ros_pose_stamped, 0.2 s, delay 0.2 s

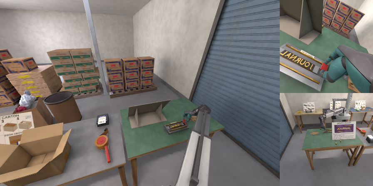R 568 -473 74, -8 25 -96, 100 -1 -8, 5, tips 15 27 122, 16 62 122, 7 33 70, -8 28 65, -17 31 56. Base. Camera 40 145 786, 83 -23 -51, -27 -96 0
pose: {position: {x: 0.5676, y: -0.4726, z: 0.0735}, orientation: {x: -0.706, y: -0.695, z: -0.062, w: 0.120}}
gripper: {position: 0.0054}
thumb: {thumb_x: 0.0151, thumb_y: 0.0269, thumb_z: 0.1221}
index: {index_x: 0.0159, index_y: 0.0620, index_z: 0.1222}
middle: {middle_x: 0.0071, middle_y: 0.0326, middle_z: 0.0698}
ring: {ring_x: -0.0080, ring_y: 0.0285, ring_z: 0.0646}
little: {little_x: -0.0170, little_y: 0.0305, little_z: 0.0562}
base: {forward: 0.0000, left: 0.0000, turn_left: 0.000}

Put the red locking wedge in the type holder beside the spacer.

pose: {position: {x: 0.5573, y: -0.4742, z: 0.0608}, orientation: {x: -0.703, y: -0.698, z: -0.055, w: 0.122}}
gripper: {position: 0.0000}
thumb: {thumb_x: 0.0171, thumb_y: 0.0420, thumb_z: 0.1170}
index: {index_x: 0.0175, index_y: 0.0506, index_z: 0.1194}
middle: {middle_x: 0.0070, middle_y: 0.0323, middle_z: 0.0699}
ring: {ring_x: -0.0082, ring_y: 0.0286, ring_z: 0.0637}
little: {little_x: -0.0166, little_y: 0.0305, little_z: 0.0568}
base: {forward: 0.0002, left: 0.0002, turn_left: 0.000}
